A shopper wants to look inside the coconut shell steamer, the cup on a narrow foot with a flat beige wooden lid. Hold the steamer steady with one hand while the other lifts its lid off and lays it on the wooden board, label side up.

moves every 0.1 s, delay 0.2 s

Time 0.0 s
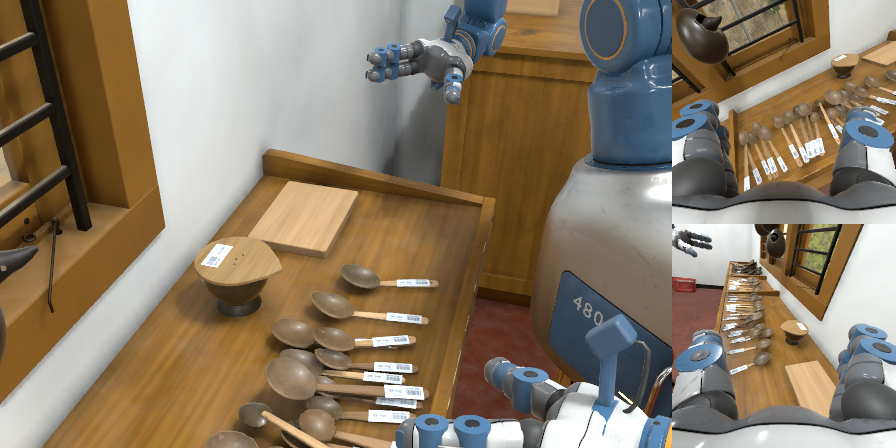C533 R532601508440508420420488559115t500428616i515570617m485570617e568524525 L527597337417521552556527578115t500572616i515429617m485429617e604516315

hold
Rt500498499i500502499m500502499
Rt500493496i500508496m500508496
Rt500486490i500515491m500515491 L500500500
Rt500483486i500518487m500518487
Rt500485487i500515488m500515488
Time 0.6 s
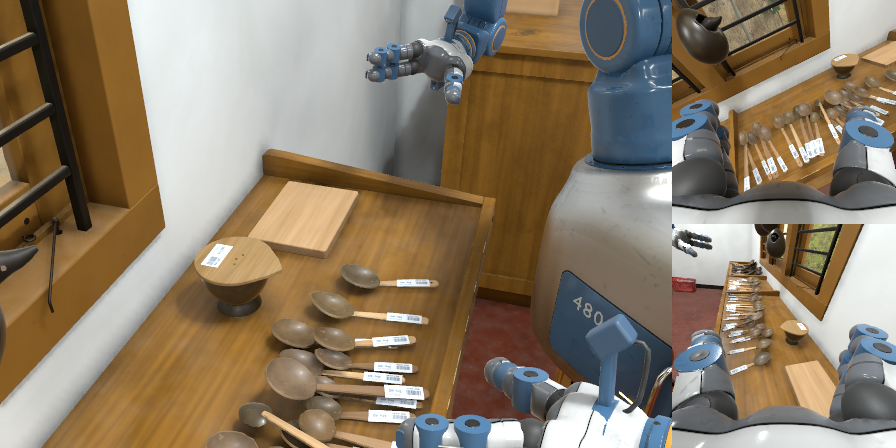C533 R532601508440508420420488559115t500428615i515571617m485571617e568524525 L527597337417521552556527578115t500572616i515429617m485429617e604516315

hold
Ri500505495m500505495
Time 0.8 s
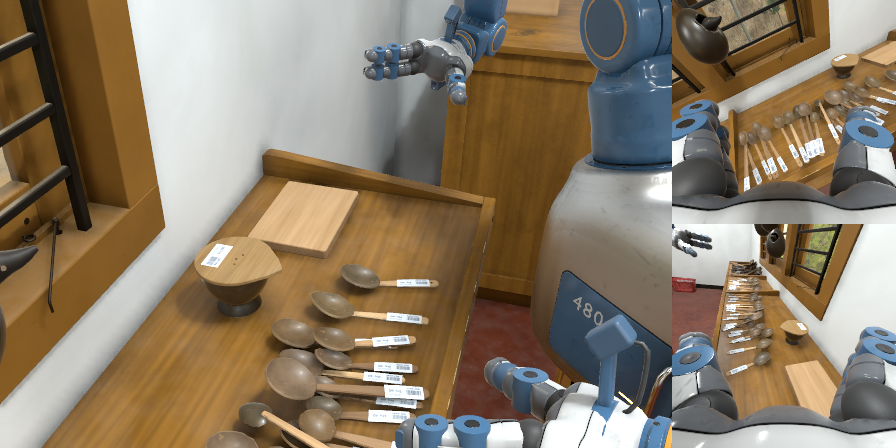C533 R532601508440508420420488559115t500418609i515582611m485582611e568524525 L527597337417521552556527578115t500572616i515429617m485429617e604516315

hold
Rt500500501
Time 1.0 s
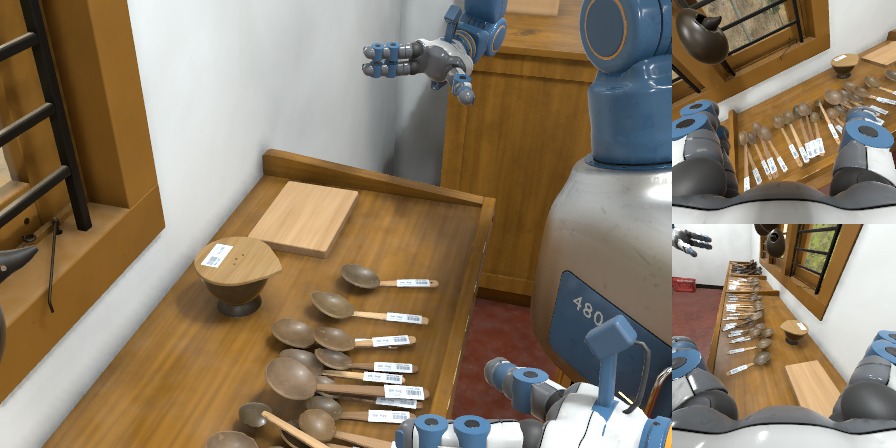C533 R532601508440508420420488559115t500410602i515589605m485589605e568524525 L527597337417521552556527578115t500572616i515429617m485429617e604516315

R499500499500500499500t500506505i500495504m500495504 L500500502500500499500
R498500498500500498500t500510509i500490508m500490508 L499501504500500498500
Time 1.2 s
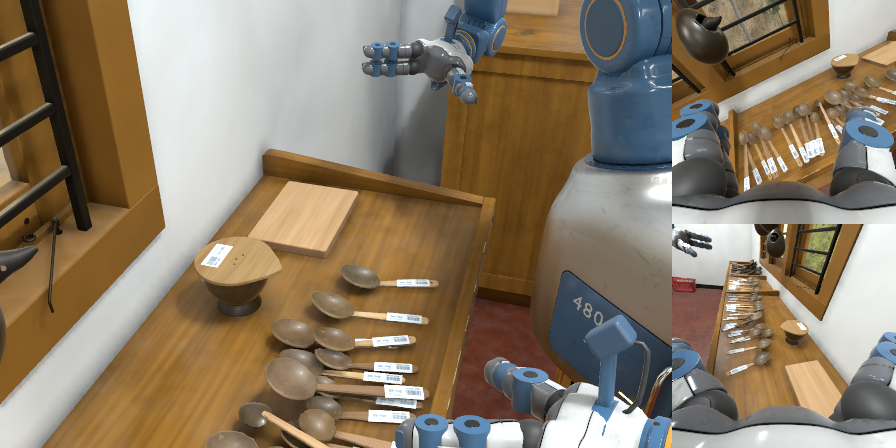C533 R532602508440508420420488559115t500409600i515590603m485590603e568524525 L527597337417521552556527578115t500572616i515429617m485429617e604516315

R497501497500500495500t500503504i500497503m500497503 L498502506500500497500
R495502496500499493500 L497503508500500495500
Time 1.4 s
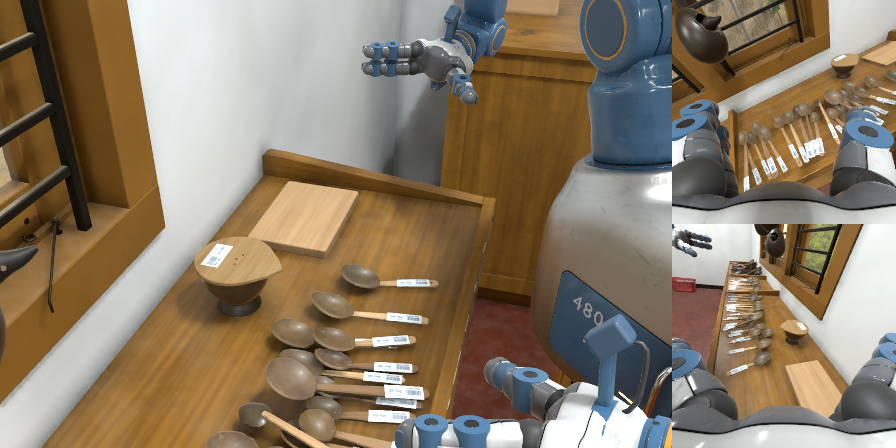C533 R532602508440509420420489559115t500410601i515590603m485590603e568524525 L527597337417521552556527578115t500572616i515429617m485429617e604516315

R492503493500499490500t500503503i500496503m500496503 L495505513500499493500
R489504490500499486500i500499501m500499501 L493508518500499490500
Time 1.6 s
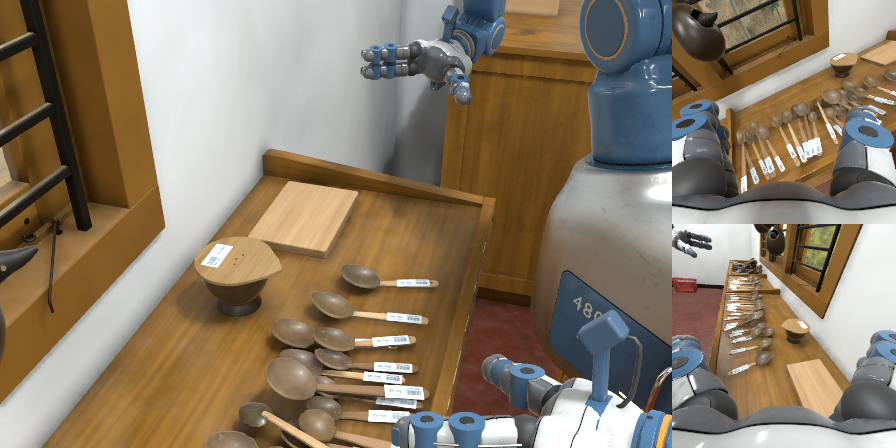C533 R531602507441511420419492559115t500415606i515585608m485585608e567523524 L526598338418523552557525578115t500572616i515429617m485429617e604516315

R486505488500499483500i500495504m500495504 L492510523500499488500
R484505487501500482500t500508505i500497501m500497501 L491511527500499487500
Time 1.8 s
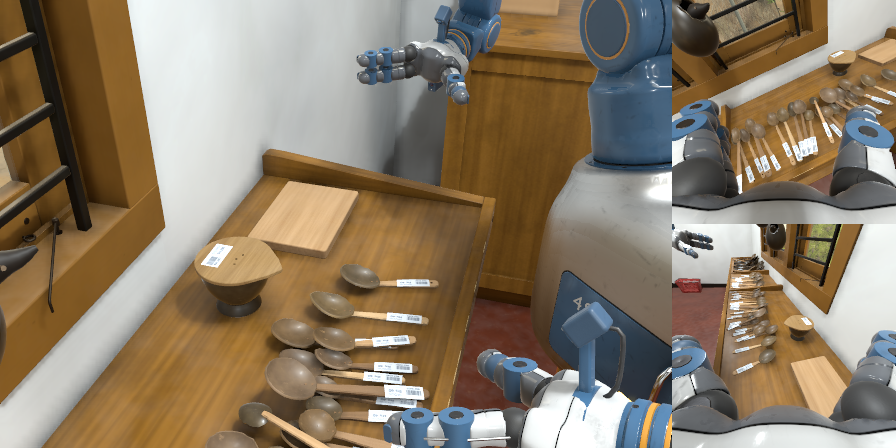C533 R530603506442515420419498558115t500414606i515586607m485586607e565522523 L525599341419527552558522579115t500572616i515429617m485429617e602515317

R484505486502500482500t500515509i500491506m500491506 L490513531500499486500
R483505485503500482500t500502501i500498501m500498501 L490514533500499486500
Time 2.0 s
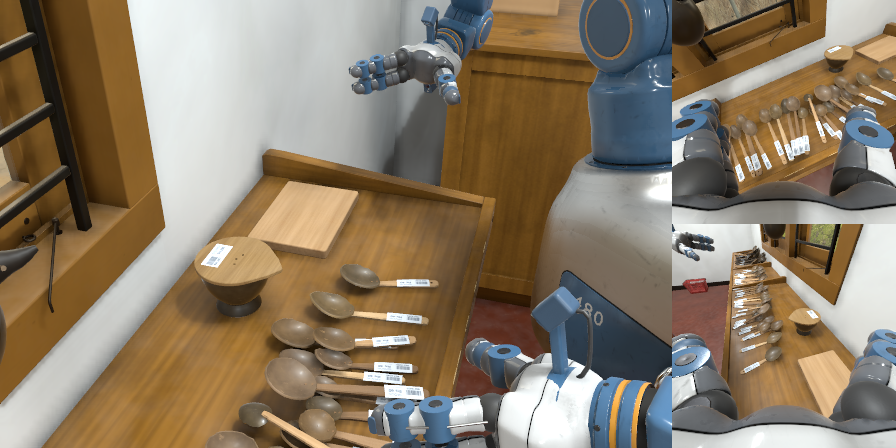C533 R528603504445520419418505557115t500417608i515584609m485584609e563519520 L524601345421533551559518579115t500572616i515429617m485429617e600513319

R482505484504500482500t500496497 L489514534500498487500
R481505483505500482500t500493495 L489514536500498488500
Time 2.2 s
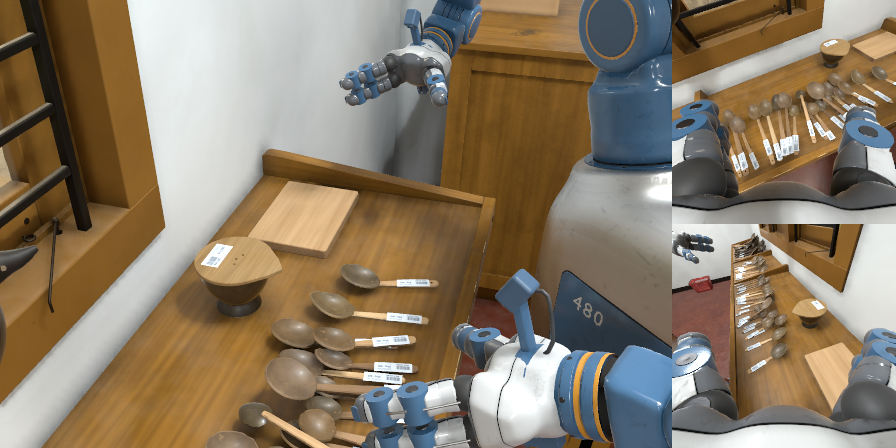C533 R523605500449530420420519558115t500422612i515581611m485581611e560516517 L521604353425542551560510580115t500572616i515429617m485429617e597512322

R480505482506501483500 L489515536501498489500
R479505481507502484500t500498499 L489515536501497490500
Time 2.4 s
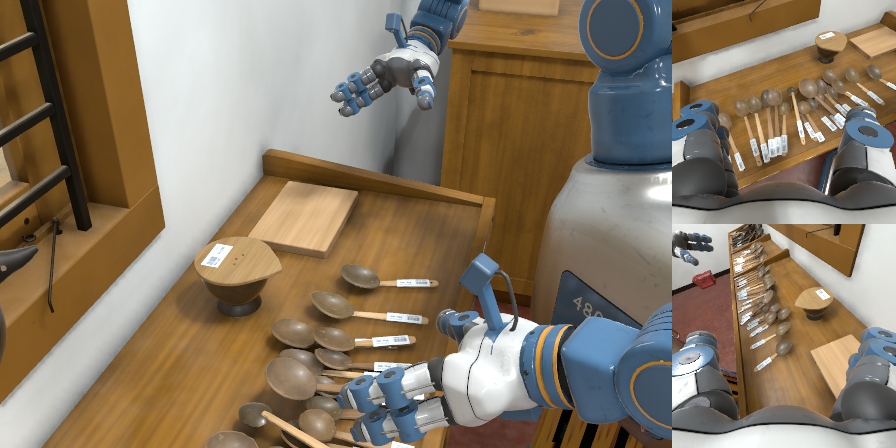C533 R519606496454540420424528558115t500423612i515580612m485580612e558513513 L518608360429550550559504580115t500572616i515429617m485429617e592512326

R478505480509503484500 L489514535501497492500
R477506479510504485500 L490514536501497493500e474505526
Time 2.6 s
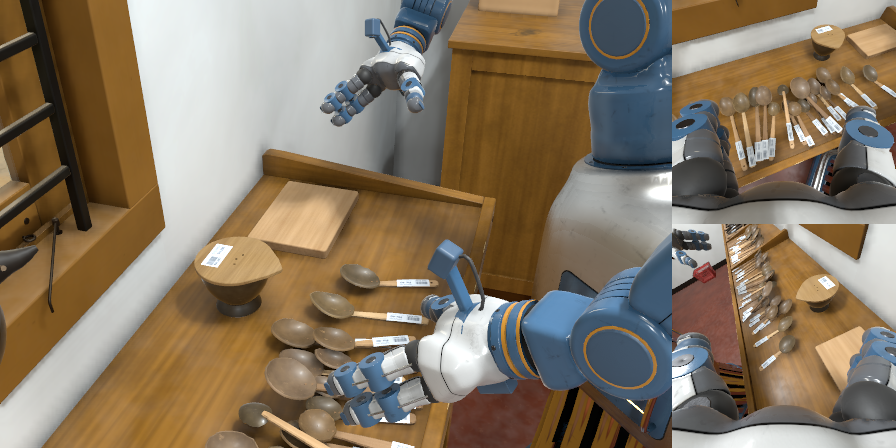C533 R514607492460549423428536560115t500419610i515580611m485580611e556510509 L516611369433555549558498581115t500572616i515429617m485429617e587513329

R476506478511505486500 L490515536501497494500e473506530
R474506477512506488500 L490515536501497496500e474508531
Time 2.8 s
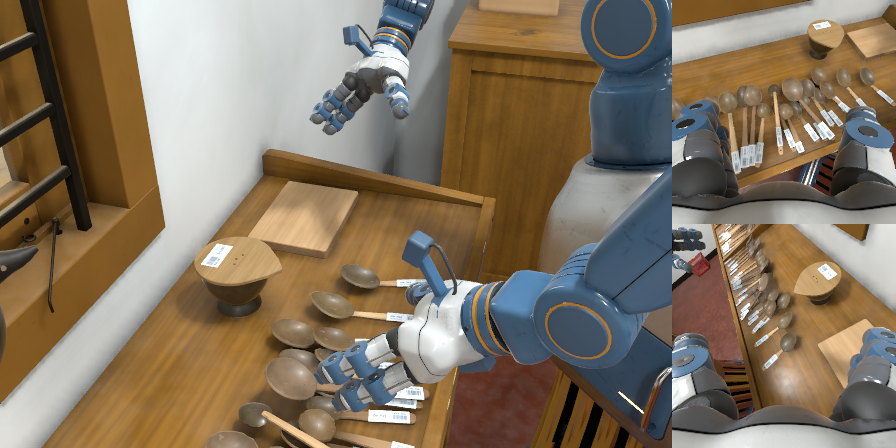C533 R510608489463556426433540563115t500419609i515581611m485581611e554507504 L514614375435558548557495582115t500572616i515429617m485429617e582515333

R474506476513507490500 L489515536502497498500e476509531
R475507476513509491500 L489515535502497499500
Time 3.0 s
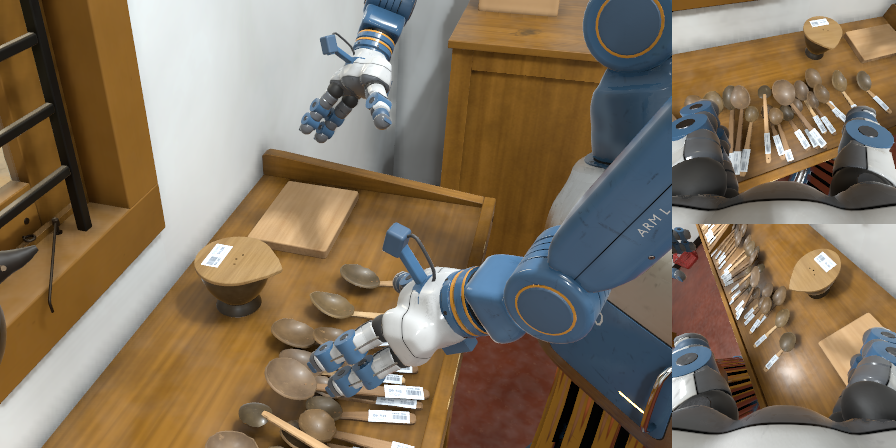C533 R504610483469568433442542570115t500418609i515581611m485581611e552505500 L511618385437562548554490584115t500572616i515429617m485429617e576516340

R475508477513511493500 L489515535502497500500
R475508478514512496500 L490515536502496502500
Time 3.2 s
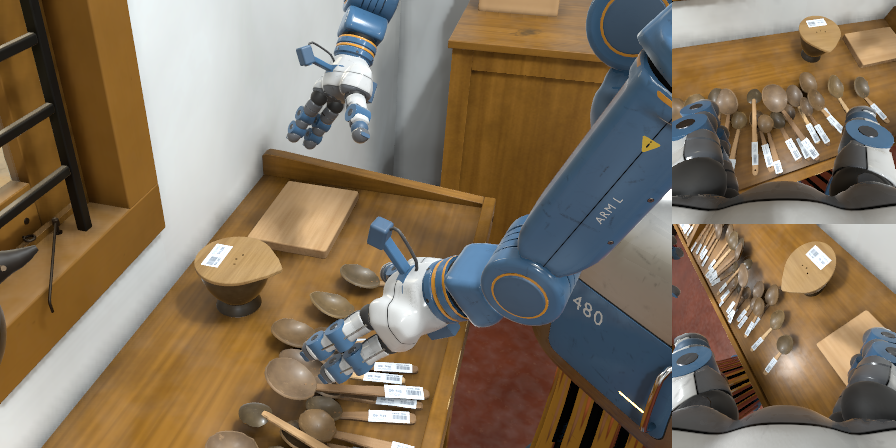C533 R498612477472576442449539576115t500418609i515581611m485581611e550503495 L508621393438562547552488585115t500572616i515429617m485429617e570518347

R477508479513513498500 L489515536502496503500
R479508480512513499500 L489515535503496504500e483519535
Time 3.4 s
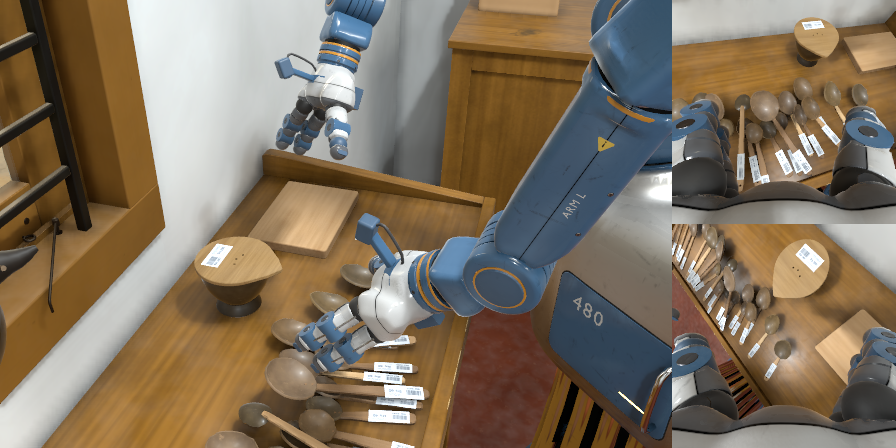C533 R492614472472583452457534584115t500418609i515581611m485581611e547502491 L506625401437562547550486586115t500572616i515429617m485429617e565522354

R480509482512514501500 L488515535504496506500
R481509482511515502500 L488516535504496508500
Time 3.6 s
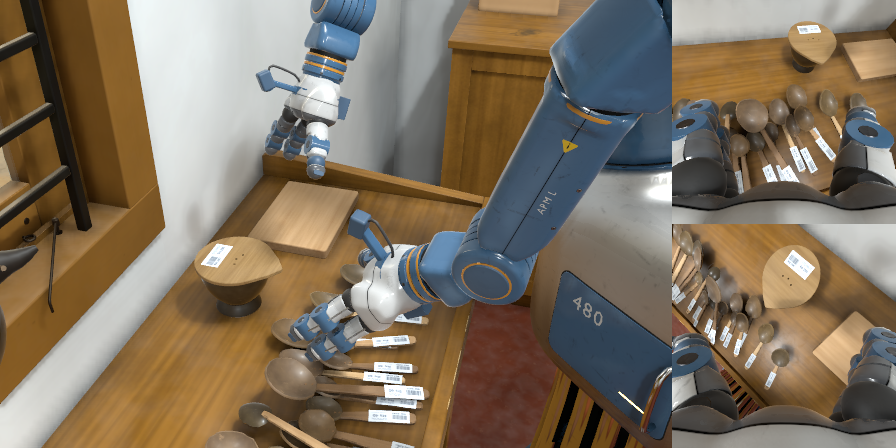C533 R488615468470587461464527589115t500419609i515581611m485581611e544502486 L504628407435560546548486587115t500572616i515429617m485429617e561525361

R483510484510515503500 L487516535504496509500
R484511485510515504500 L486516534504497510500
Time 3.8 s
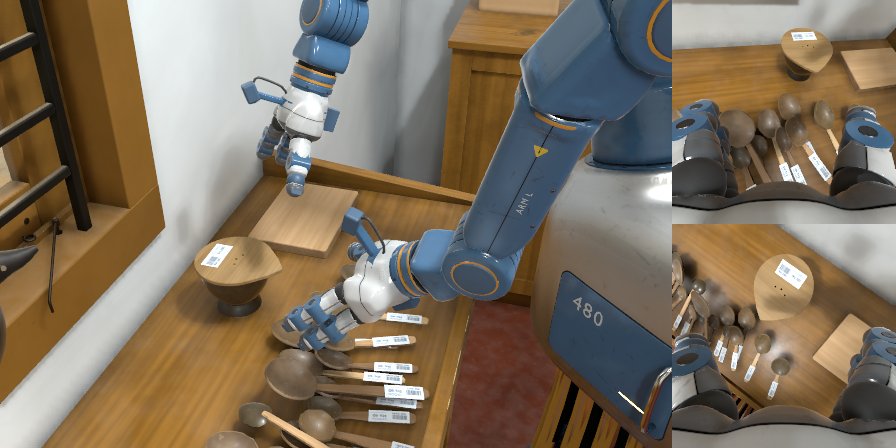C533 R482618463466591476477517596115t500419609i515581611m485581611e541502480 L500632417430555545545485588115t500572616i515429617m485429617e557531369

R485513488509516504500 L485516532505497511500e491537528
R487514489508516505500 L484515531505497512500
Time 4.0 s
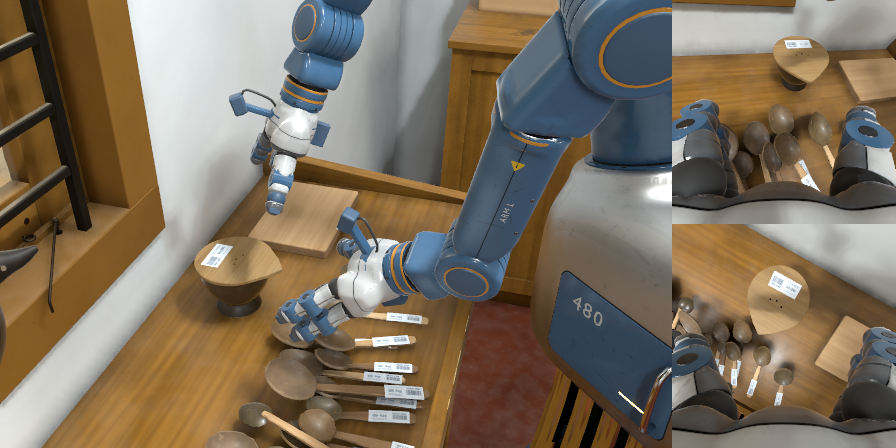C533 R478620459462591487488509599115t500419609i515581611m485581611e537503474 L497636424425549545544485589115t500572616i515429617m485429617e554538375

R490514491506515505500 L484513526505497512500
R493513493505513505500 L486511519505497510500
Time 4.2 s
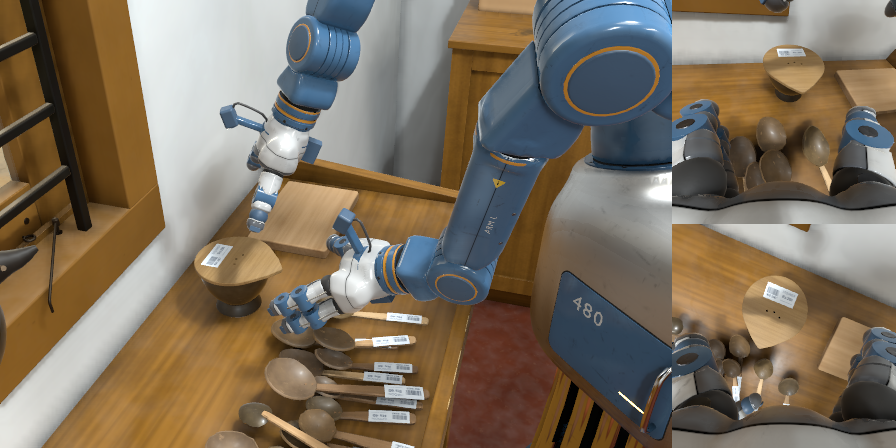C533 R475623456458591498500502600115t500419609i515581611m485581611e533505467 L494640432421541545543486589115t500572616i515429617m485429617e552546381

R495510495504509504500 L489508513503499508500
R497506498503506503500 L491505508502500506500
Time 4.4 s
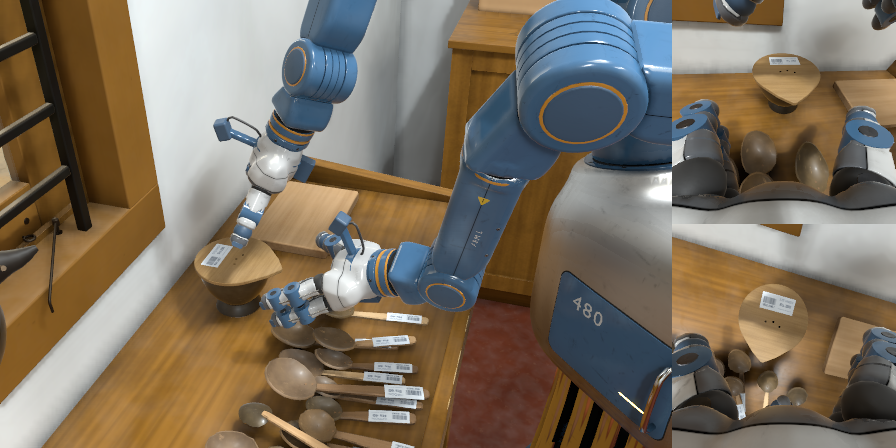C533 R472626454455589508512497599115t500419609i515581611m485581611e529509463 L490643438416532544542486590115t500572616i515429617m485429617e551555386

R499503500 L495502504
R500501500500501501500 L499501501501499501500
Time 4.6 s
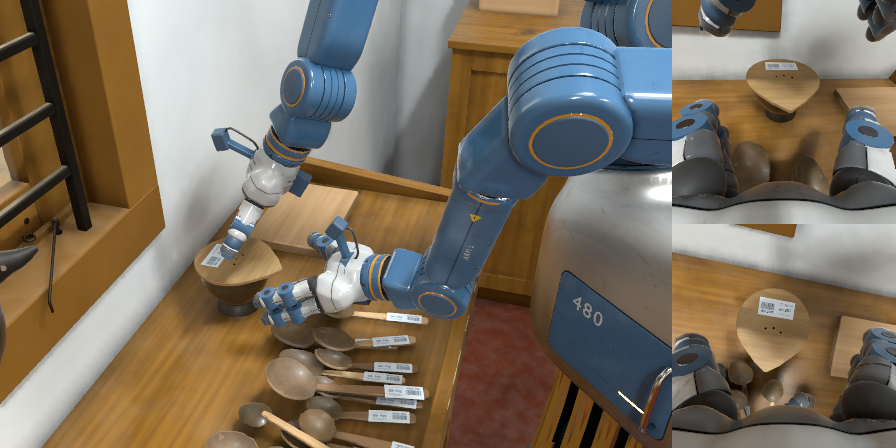C533 R471629453453587514519494598115t500419609i515581611m485581611e527512461 L487645441414526544542487590115t500572616i515429617m485429617e551561388

hold
R501500500
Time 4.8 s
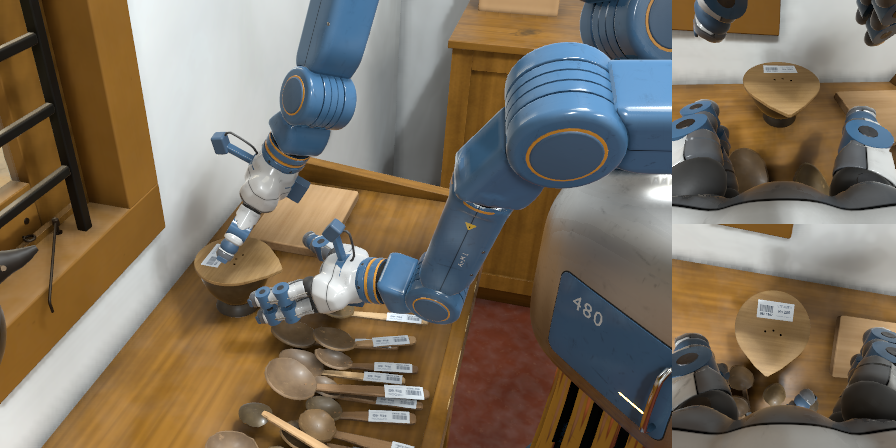C533 R470629453452586517522493597115t500419609i515581611m485581611e526513460 L486646442413524544542487590115t500572616i515429617m485429617e551563389

Li500501500m500501500
L496502502t500495500i500505500m500505500
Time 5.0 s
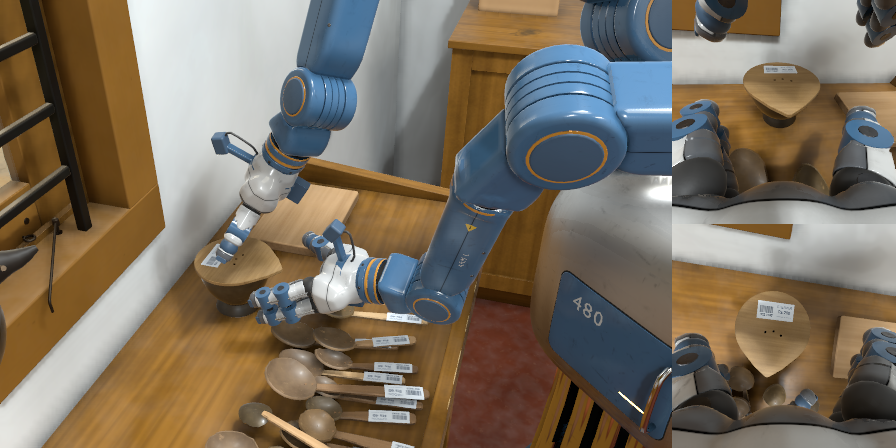C533 R470629453452586517523494597115t500419609i515581611m485581611e526513460 L486646442413523544542486590115t500572616i515429617m485429617e551564389

L490506505
L485510508i500505500m500505500
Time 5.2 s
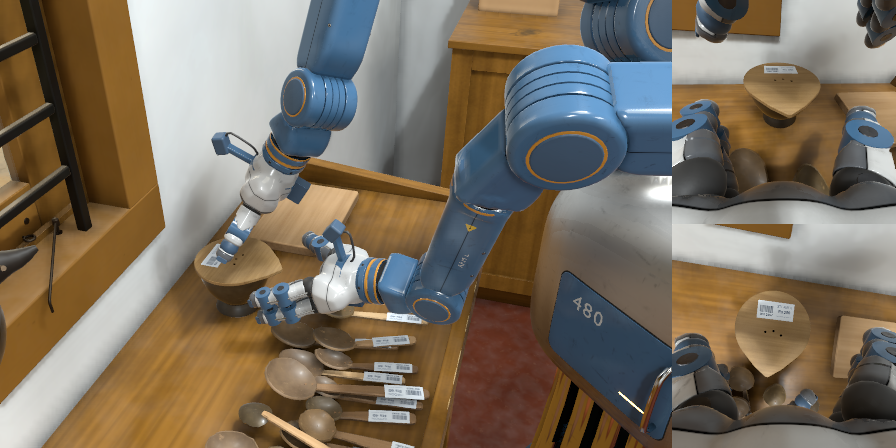C533 R470630453452586517523494597115t500419609i515581611m485581611e526513460 L486646442413523544541486590115t500572616i515429617m485429617e551564389

L481511509499500500500t500496500i500504500m500504500
L480510510i500501500m500501500
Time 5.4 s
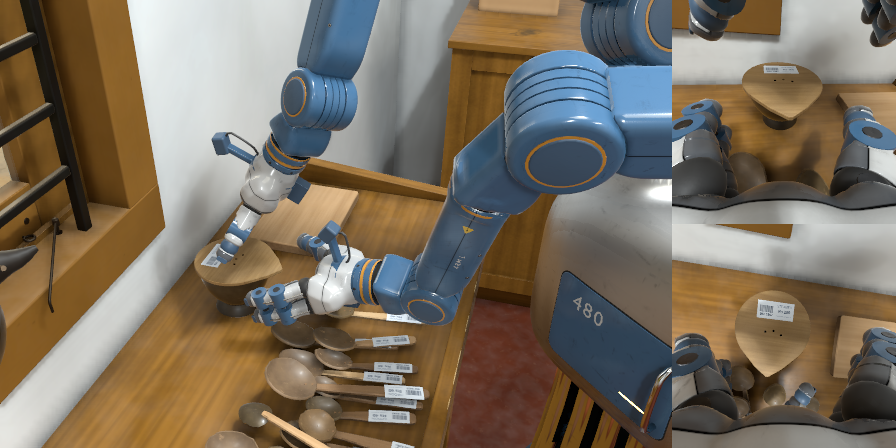C533 R471630453452586517523494597115t500419609i515581611m485581611e526513460 L484647443413523544541486590112t500569616i515433618m485433618e551566390

L481508510t500493502i500505501m500505501
L484506508t500498500i500502500m500502500
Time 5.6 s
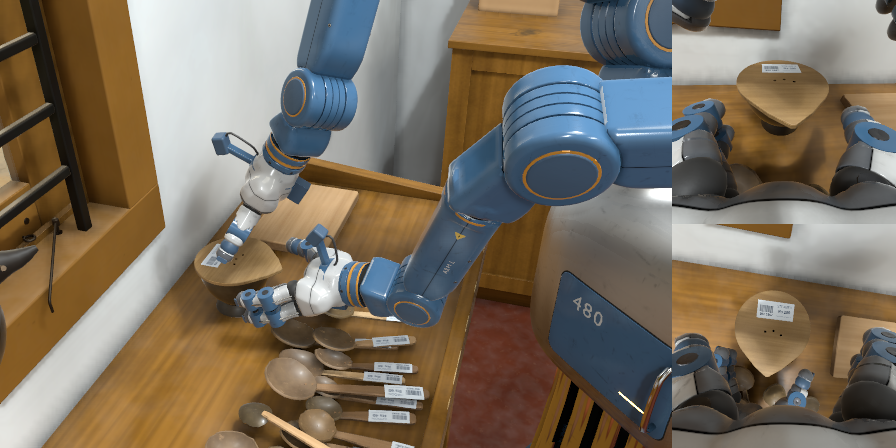C533 R471630453452586517523494597115t500419609i515581611m485581611e526513460 L479650445413523543541487590108t500567616i515436618m485436618e552570392

L488504506t500494501i500505501m500505501
L493502504t500485502i500512502m500512502
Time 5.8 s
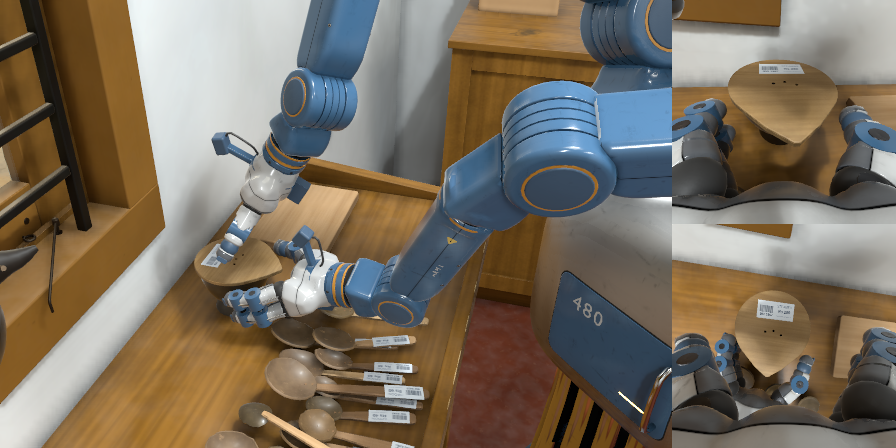C533 R471630453452586517522494597115t500419609i515581611m485581611e526513460 L475652447413523543541487590105t500565616i515437618m485437618e553575394

Lt500498500i500501500m500501500
Lt500493501i500506501m500506501
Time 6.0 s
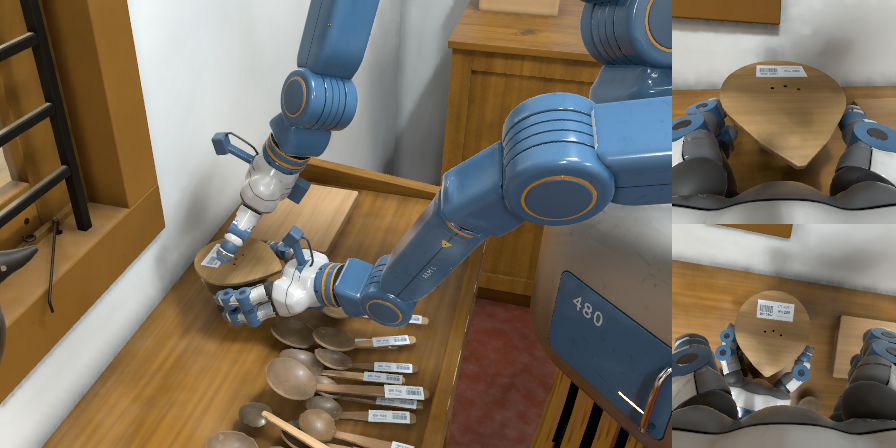C533 R471630453452586517522494597115t500419609i515581611m485581611e526513461 L472653449413523544542487590101t500562617i515439618m485439618e554578395

Lt500509497i500494498m500494498
Lt500506498i500495498m500495498
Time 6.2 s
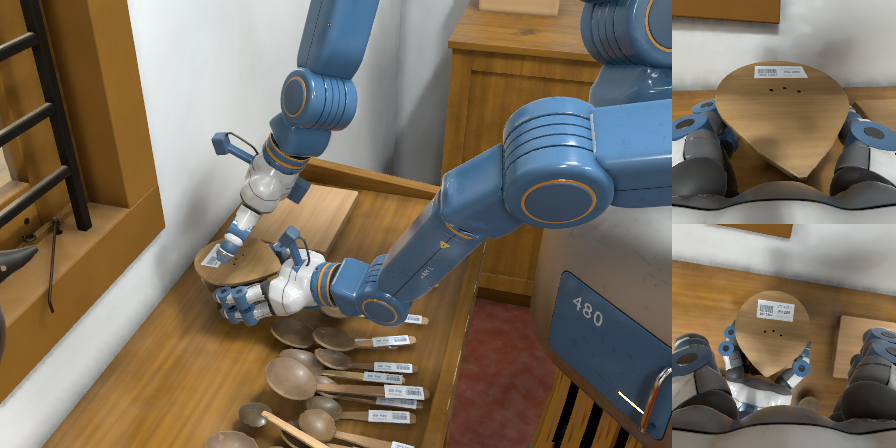C533 R471630453452586517522494597115t500419609i515581611m485581611e526513460 L471653449413523544542487590089t500555618i515443619m485444619e554578395

R499503499t500505503i500495503m500495503 Li500495498m500501498
R497509496 Li500498499m500509499
